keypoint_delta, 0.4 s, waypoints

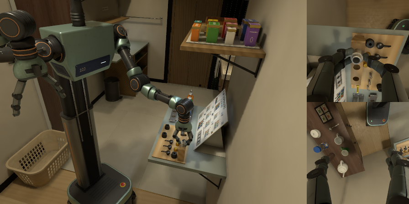R -358 332 553, 0 100 0, 57 0 82, 126, tips 0 -75 146, 12 74 147, -12 74 147. L 186 754 846, 6 100 -2, -96 6 26, 19, tips 0 18 145, 12 -16 147, -12 -18 146. Base. Camera 882, 1 51 86, 100 -3 0

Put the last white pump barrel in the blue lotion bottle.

R500500500500500500500500500 L500500500510499497490501503t500496500i500505500m500506500 B500500500
